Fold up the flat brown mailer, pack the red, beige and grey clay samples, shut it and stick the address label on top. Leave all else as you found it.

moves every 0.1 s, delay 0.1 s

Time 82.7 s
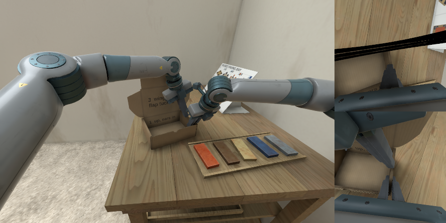C529 R528591373480587546592500540010e623529317 L524581381534593517585462536000e433514318 E492528

hold
hold
R500499500500500500500
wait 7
R500499500500500500510 L500500500
R500498500500500500519 L498486498
R500495500 L485475488
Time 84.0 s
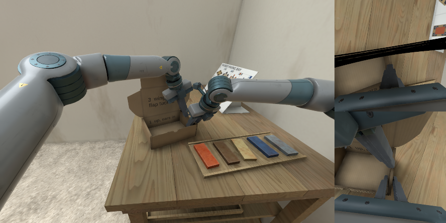C529 R528592372480587546592500540029e623529316 L524581381533593516585463536000e433514318 E492528

R499491499 L469466475
R498490497500500500500 L454463464
R498490497499500499500 L448467461e441480480
R500480497496500498500 L444474468499502502500
R503466495493501497500 L442479475498503504500
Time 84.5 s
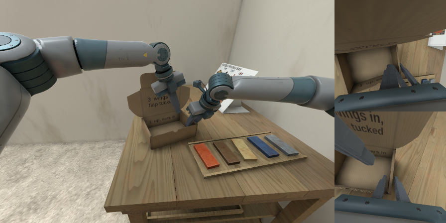C529 R528589372480587545592500540028e623527316 L510570371532593517586464536000e421506312 E492528

R504453491490500496500 L440482480498504505500
R504450486489500495500 L439483483497504506500
R505465472487502494500e490482499 L438483484497504506500e461501485
R508484457486504494500e495489498 L438483484497505506500e463501484
R510499445484505494500e499495498 L439483484498505506500
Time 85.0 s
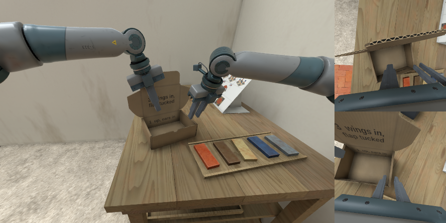C529 R530574366485593533592501539028e619519315 L487563363527596513590471532000e403501304 E492528

R511506439484506494539e502499498 L439483484498505507500
R511509437483506494500e502502499 L439483485498504507500
R511510436483506494500e502503500 L442484486497504506500
R511510435483506494500e503504500 L457488489
R511509438484506494500
